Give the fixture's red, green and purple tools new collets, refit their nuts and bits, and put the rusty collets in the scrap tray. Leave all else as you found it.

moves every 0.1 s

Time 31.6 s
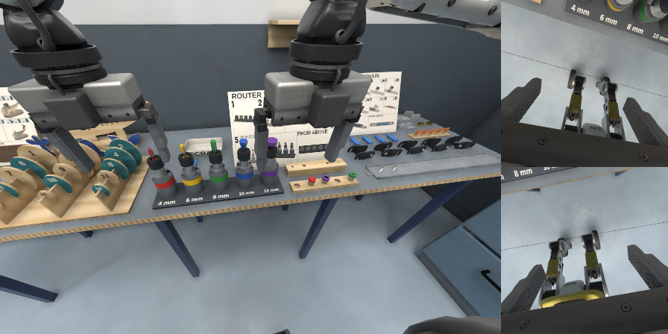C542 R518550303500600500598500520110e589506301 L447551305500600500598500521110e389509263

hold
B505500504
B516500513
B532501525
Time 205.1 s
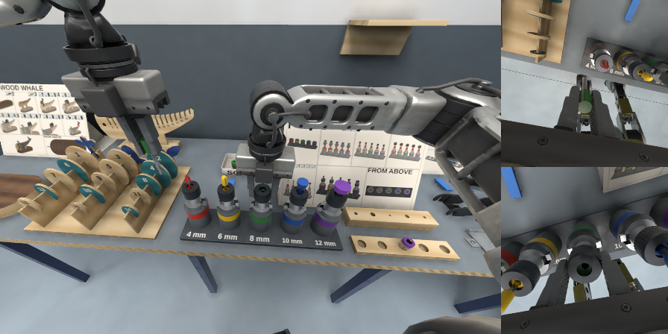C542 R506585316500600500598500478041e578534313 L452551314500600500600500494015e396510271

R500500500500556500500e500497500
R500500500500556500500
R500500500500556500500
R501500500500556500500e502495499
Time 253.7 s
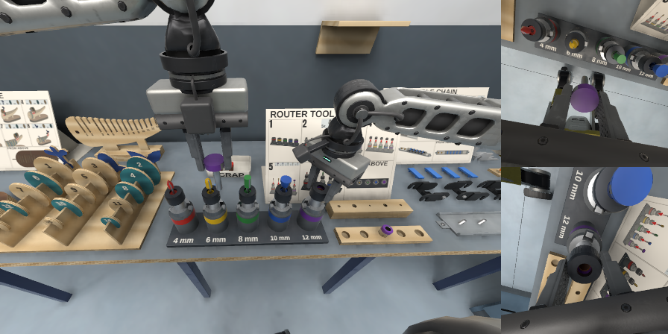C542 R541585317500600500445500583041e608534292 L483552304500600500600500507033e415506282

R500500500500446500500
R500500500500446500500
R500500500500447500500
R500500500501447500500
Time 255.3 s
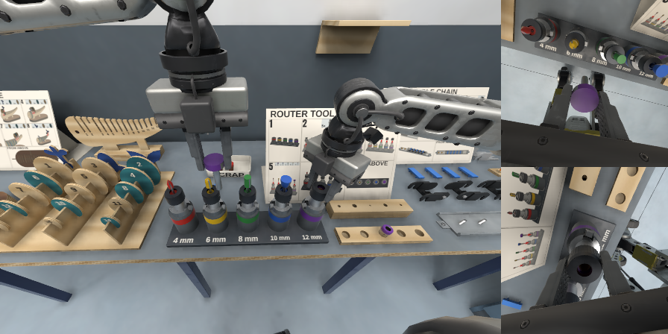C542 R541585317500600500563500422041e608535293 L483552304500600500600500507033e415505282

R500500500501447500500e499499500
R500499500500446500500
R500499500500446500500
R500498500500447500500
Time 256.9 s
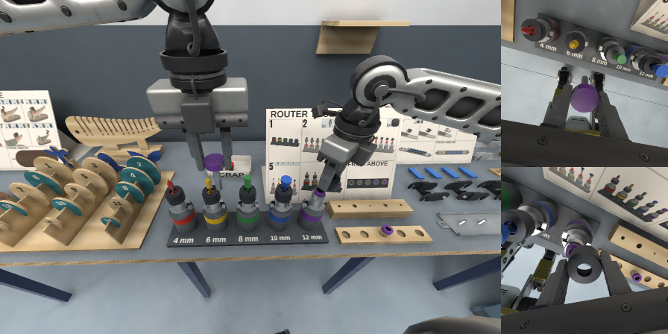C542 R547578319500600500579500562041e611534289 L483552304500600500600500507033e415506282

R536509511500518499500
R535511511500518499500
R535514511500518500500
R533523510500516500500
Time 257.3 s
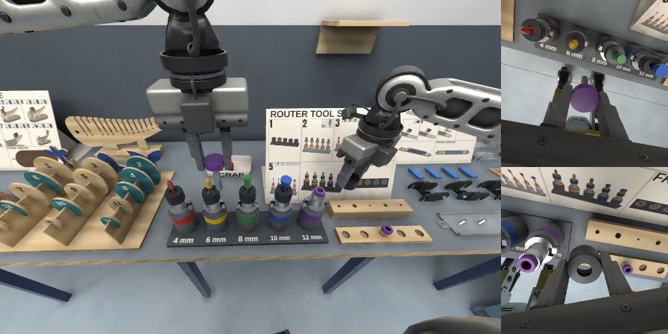C542 R562582323500600500592500539041e618536279 L483552304500600500600500507033e415506282

R530533509500514500500
R520542506500509500500
R510545503501505500500
R503540501
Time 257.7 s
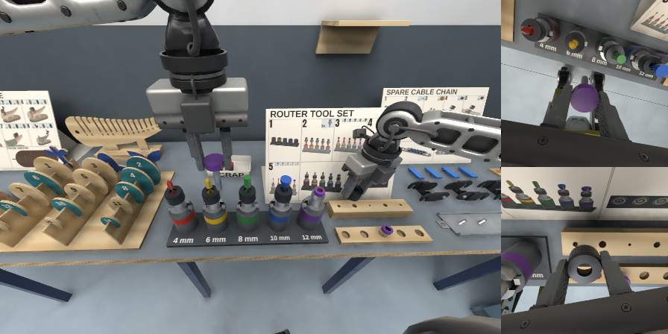C542 R571599326500600500597500525041e620539274 L483552304500600500600500507033e415506282

R501531500
R500521500500500500500
R499513500
R499506500
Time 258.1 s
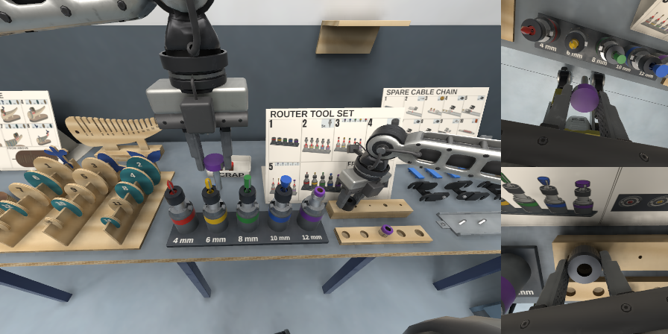C542 R571610326500600500597500524041e620541275 L483552304500600500600500507033e415506282

hold
hold
R500500500500500500515
hold
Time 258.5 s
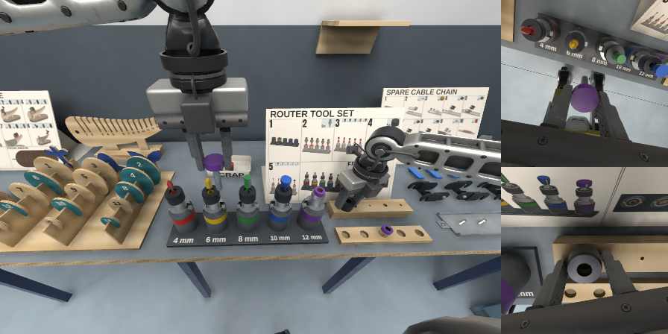C542 R571610326500600500597500524056e620541275 L483552304500600500600500507033e415506282

hold
hold
R500494500
R500482500
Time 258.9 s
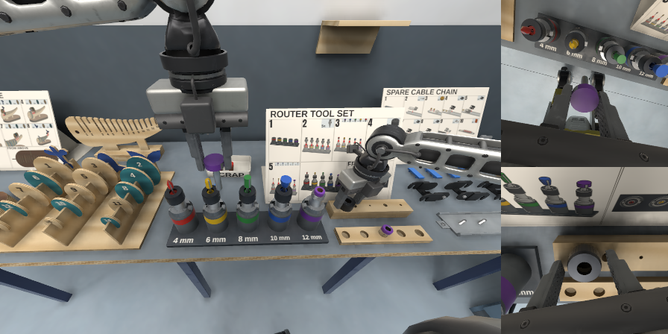C542 R571608326500600500597500524056e620541275 L483552304500600500600500507033e415506282

R499468499
R497458498e502490499
R491453497500500500488e500490503
R482454495e496492509
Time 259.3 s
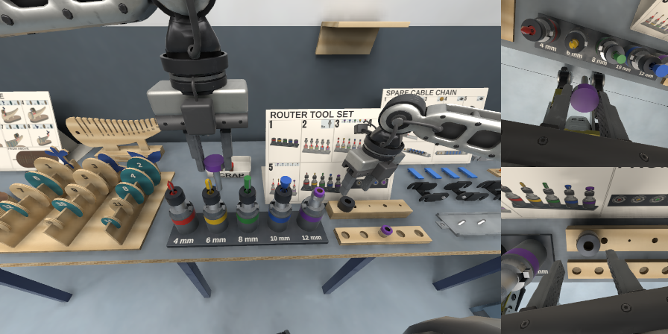C541 R568591325500600501597500524045e620538274 L483552304500600500600500507033e415506282

R473460492e491494516
R465466489e488493522
R461471488e483490527
R459474487
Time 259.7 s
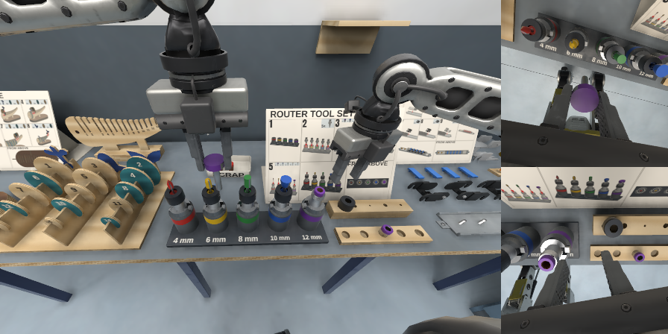C542 R553576321500600501597500524044e615534283 L483552304500600500600500507033e415506282

R461483488
R466499489
R477514493
R490525497
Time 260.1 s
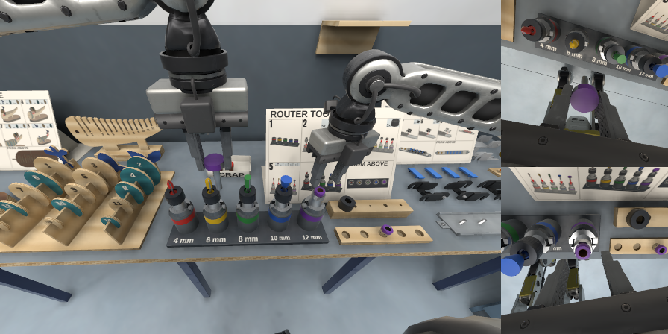C542 R541577317500600500597499524044e608532293 L483552304500600500600500507033e415505282

R498526499
R500520500
R500511500
hold
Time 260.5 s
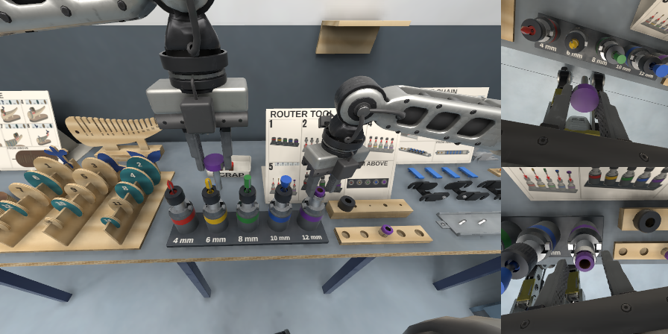C542 R541584317500600500597500524044e608535293 L483552304500600500600500507033e415506282

hold
hold
R500500500500500500460
R500500500500500500460
R500500500500500500461
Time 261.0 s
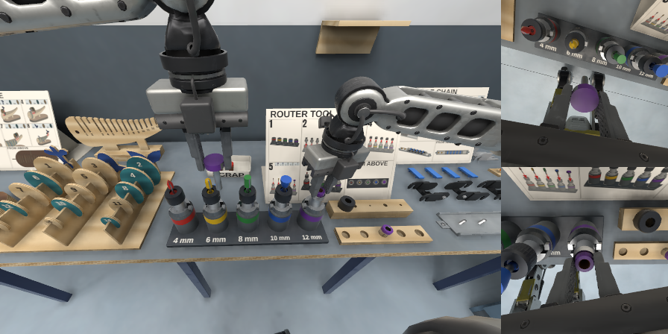C542 R541584317500600500597500524024e608535292 L483552304500600500600500507033e415506282

hold
hold
hold
R500486500
R500471500
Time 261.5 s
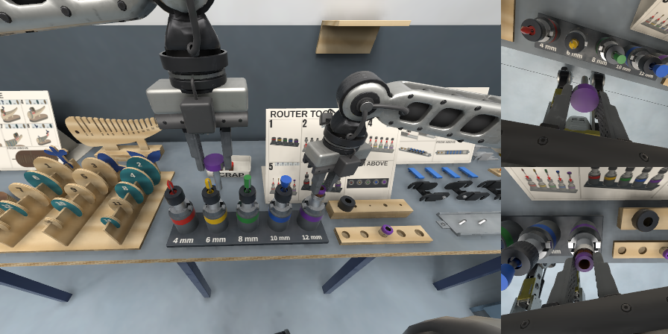C542 R541582317500600500597500524024e608535292 L483552304500600500600500507033e415506282

R499457501
R499450502500502500500e493479505
R495447505500505500500
R491449509500509500500
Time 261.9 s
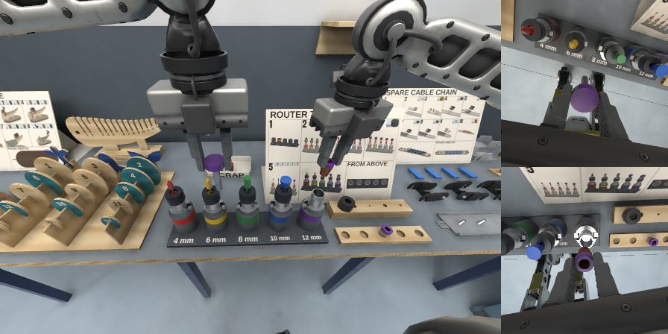C541 R539560319500600501598500519024e605527295 L483552304500600500600500507033e415506282

R486463515500514500500e482477512
R483478520501517501500e482478510
R482492521502518501500
R481500521502519501500
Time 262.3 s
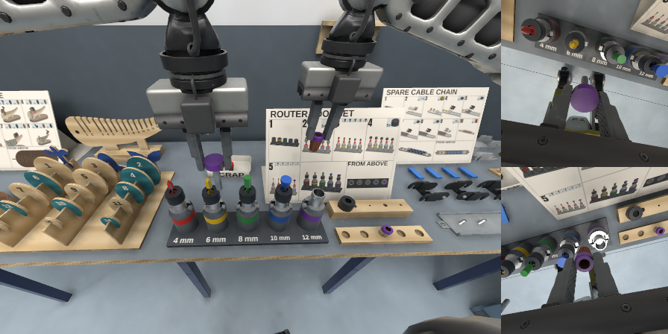C542 R532551327499600502600501494024e597519300 L483552304500600500600500507033e415506282

R481506522501519501500
R481507522501519502500
R481507521502519502500
R481507521502519502500
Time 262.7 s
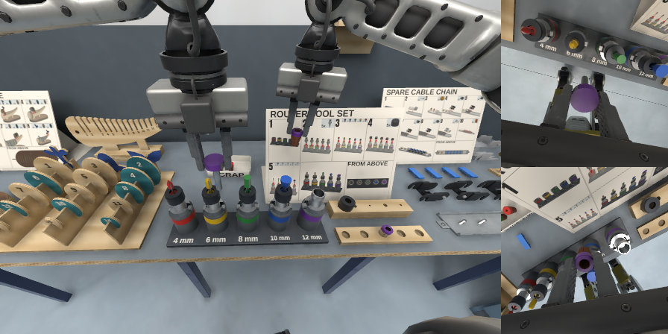C542 R524554336498600504594503467024e590518305 L483552304500600500600500507033e415506282

R481507521502519502500
R482507521501519502500
R482506521501518502500
R481506521501518502500
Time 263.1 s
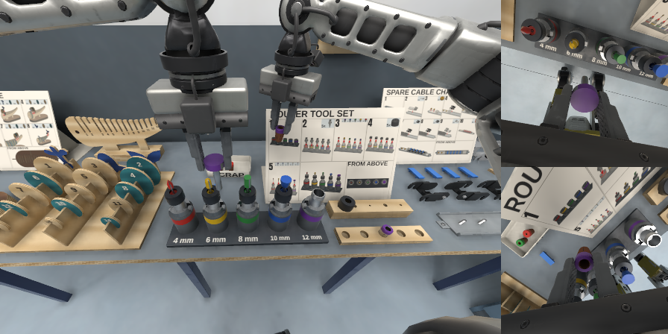C542 R516557345497600506581506442024e582519310 L483552304500600500600500507033e415506282

R481506521501519502500
R481507521501519502500
R481507521501519502500
R481507521501519502500e477498506
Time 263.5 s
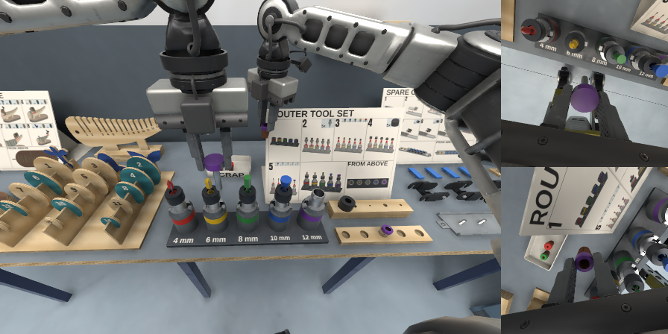C542 R508560354496600507561508421024e572519313 L483552304500600500600500507033e415506282

R481506521501518502500
R481505521501518503500
R481507521501519503500
R482508522501519503500
